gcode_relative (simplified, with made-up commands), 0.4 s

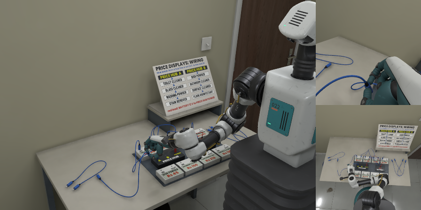R 288 -452 127, 38 -25 -89, 6 -95 30, 2, tips 17 35 106, 18 58 108, 6 45 63, -10 43 56, -22 42 50. Base. Camera 888 498 899, -51 -75 -42, -83 55 2

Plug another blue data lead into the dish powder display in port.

G91 G1 X-24.3 Y9.3 Z6.4 A6.0 B-12.8 C-9.1 S0.0
